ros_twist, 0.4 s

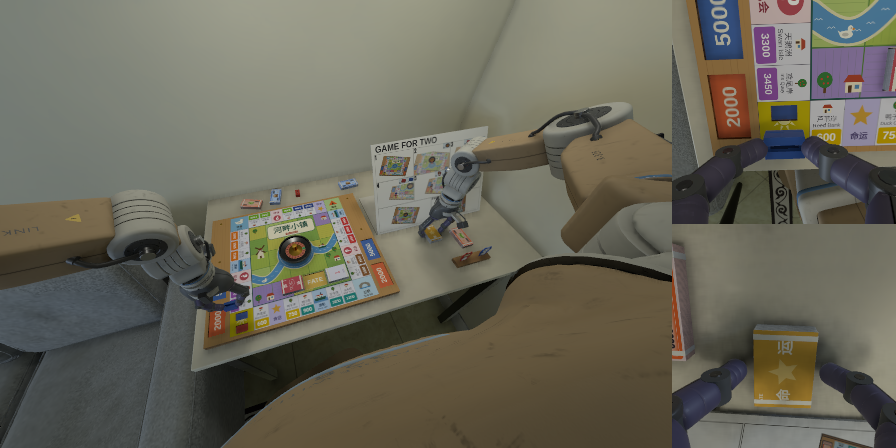R 330 -561 20, 0 0 -100, 19 98 0, 53, tips 0 -36 146, 0 34 146. L 374 89 106, 0 0 -100, -22 -97 0, 24, tips 0 21 145, 0 -20 146. Base. Camera 86 -41 640, 55 -31 -78, -49 -87 0

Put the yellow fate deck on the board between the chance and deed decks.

right_twist: {linear: {x: 0.000, y: 0.000, z: 0.000}, angular: {x: 0.00, y: 0.00, z: 0.00}}
right_gripper: {position: 0.035}
right_thumb: {thumb_x: 0.000, thumb_y: 0.018, thumb_z: 0.000}
right_index: {index_x: 0.000, index_y: -0.017, index_z: 0.000}
left_twist: {linear: {x: 0.000, y: 0.000, z: 0.000}, angular: {x: 0.00, y: 0.00, z: 0.00}}
left_gripper: {position: 0.010}
left_thumb: {thumb_x: 0.000, thumb_y: 0.000, thumb_z: 0.000}
left_index: {index_x: 0.000, index_y: 0.000, index_z: 0.000}
cmd_vel: {linear: {x: 0.000, y: 0.000}, angular: {z: 0.000}}
